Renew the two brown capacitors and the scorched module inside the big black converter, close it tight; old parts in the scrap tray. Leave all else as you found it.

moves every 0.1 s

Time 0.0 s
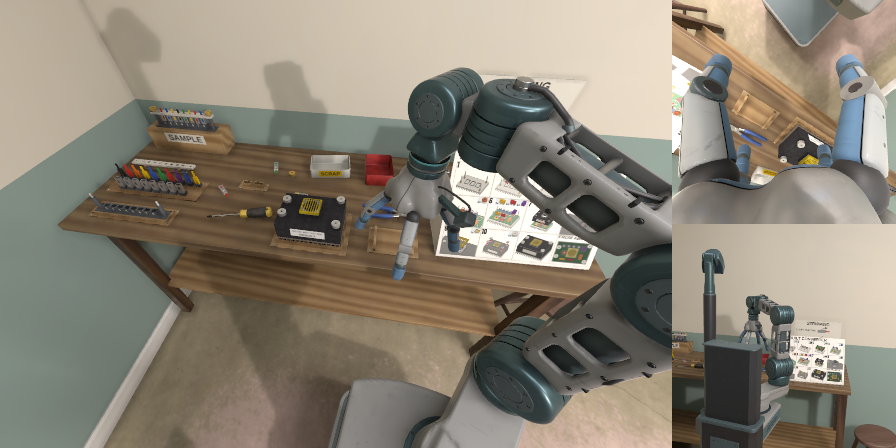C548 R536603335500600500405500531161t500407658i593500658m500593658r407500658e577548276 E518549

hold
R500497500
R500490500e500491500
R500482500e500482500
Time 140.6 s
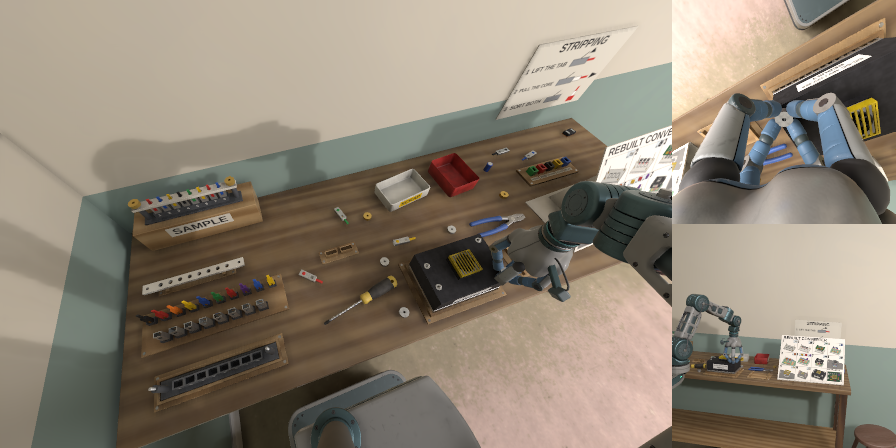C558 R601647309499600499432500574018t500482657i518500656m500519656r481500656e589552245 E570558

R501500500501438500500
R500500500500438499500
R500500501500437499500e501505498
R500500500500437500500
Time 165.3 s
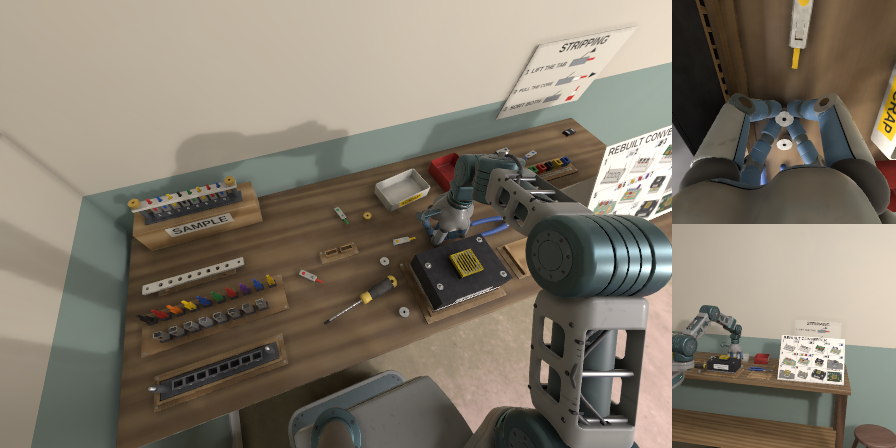C558 R575669348500600500544500590018t500482657i519500656m500519657r482500657e575571283 E570558

R500499500t500498500i502500500m500502500r498500500
R501495499t500496500i504500500m500504500r496500500
R501486499t500493500i507500500m500507500r491500500
R500474500500499500500t500492500i508500500m500507500r491500499
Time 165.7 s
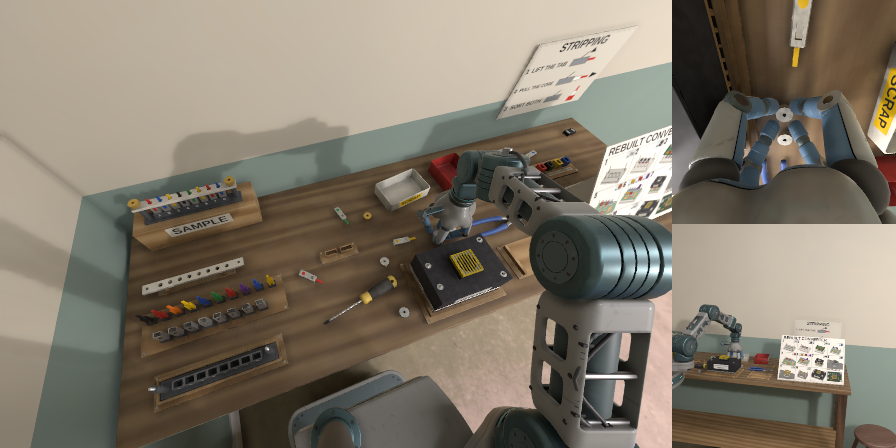C558 R575665347500600500544500590030t500476657i525500657m500525658r476500658e575570282 E570558

R499464499500497500500t500495500i504500501m500505500r494500500
R500455496500494500500m500502500r498500500
R502451488500489500500
R504453477499482500500
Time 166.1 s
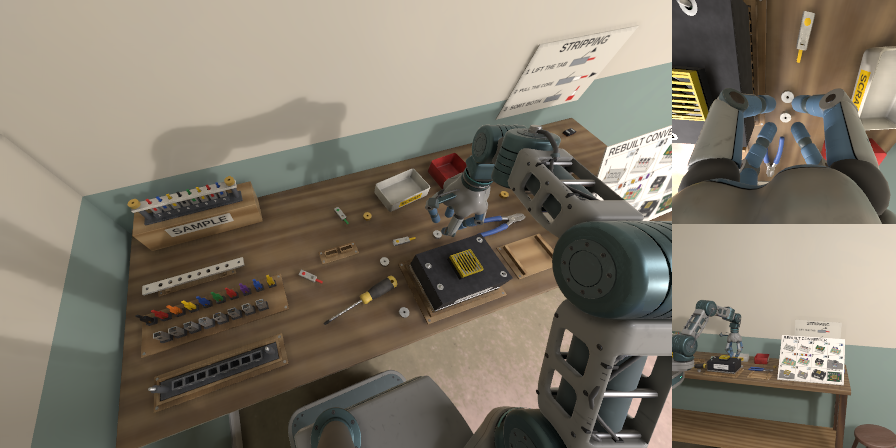C558 R575647344500600501533499594037t500472657i528500658m500528658r472500657e575563276 E570558

R505460464499475500500
R506468453499470500500
R506476448499468500500
R505484449499469500500
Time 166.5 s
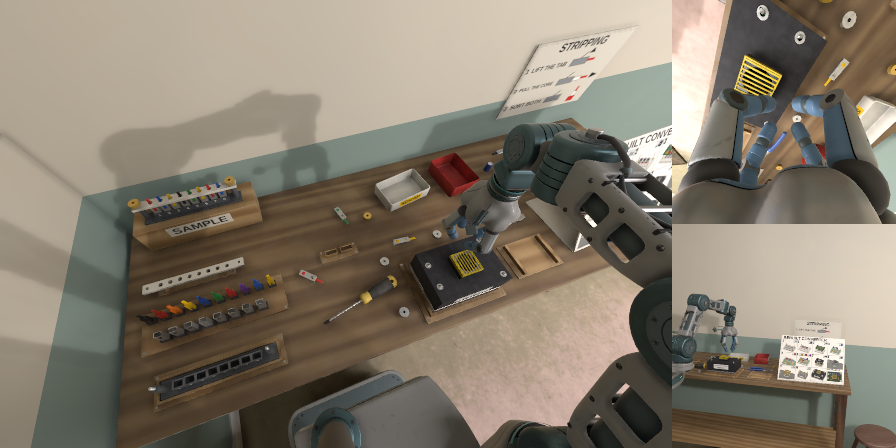C558 R577635328500600501497499600037t500472657i528500658m500528658r472500658e578553257 E570558

R503492458499474500500
R502497469499481500500
R501500482499489500500
hold
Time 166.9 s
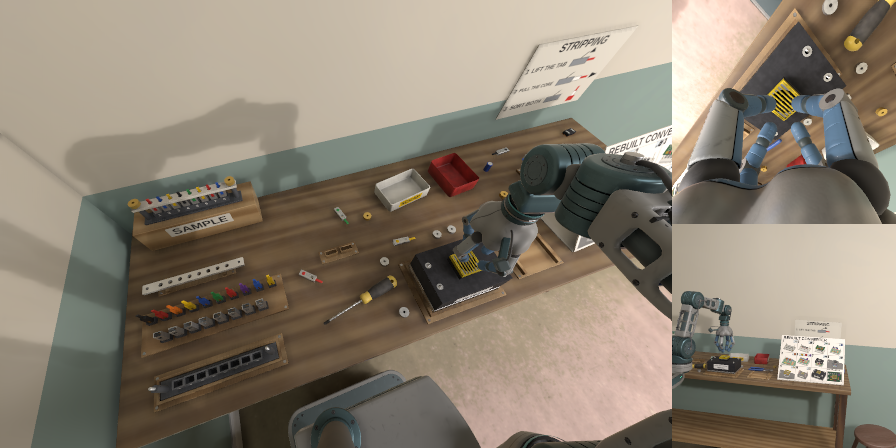C558 R578633314500600501468499595037t500472657i528500658m500528658r472500658e580549244 E570558

R500500499
hold
hold
Ri501500500
Rt500491503i514500504m500509503r487500504
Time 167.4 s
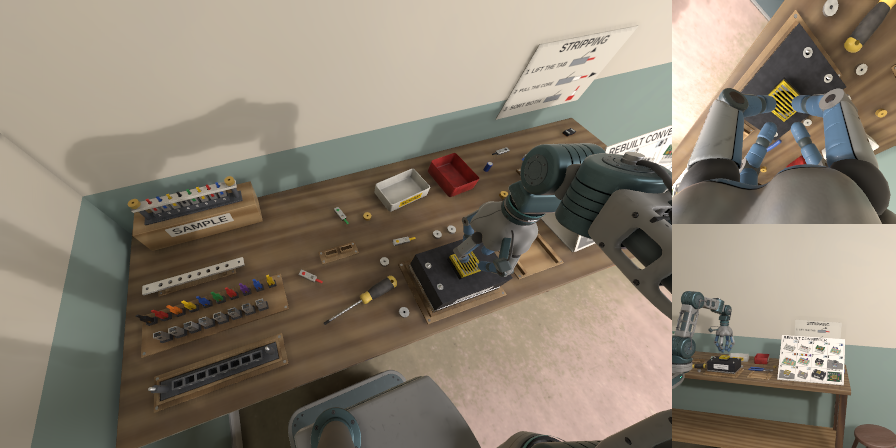C558 R578633314500600500468500595037t500472657i528500658m500528658r472500658e580549244 E570558

Rt500469506i544500505m500531506r456500505
Rt500448503i573500495m500552503r427500495
Rt500448497i579500480m500555497r421500480
Rt500464494i557500476m500540494r443500476
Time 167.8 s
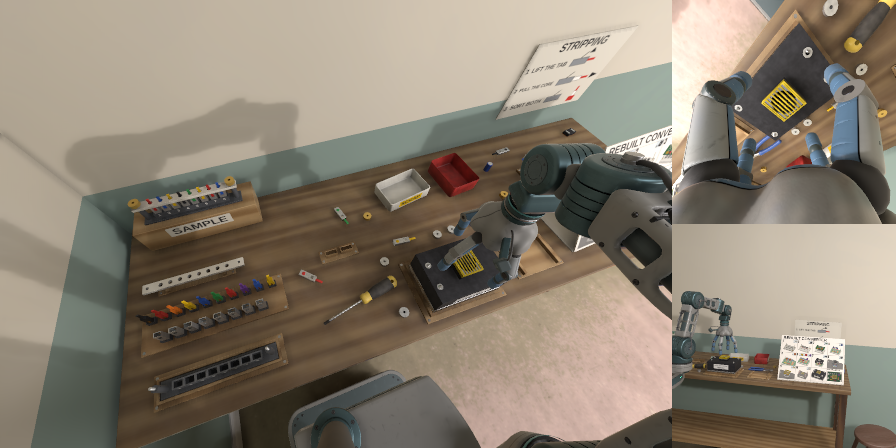C558 R578633314500600500468500595130t500424662i593500658m500572663r408500658e580549244 E570558

hold
Ri513500489r487500490
Rr494500495
R500501500t500505500m500496500
